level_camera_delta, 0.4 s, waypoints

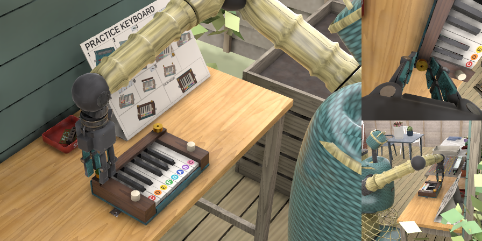R -199 966 1063, 0 100 0, 83 0 -55, 34. Camera 1049, 0 61 79, 100 0 0

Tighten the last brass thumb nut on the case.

R500500499500401501500
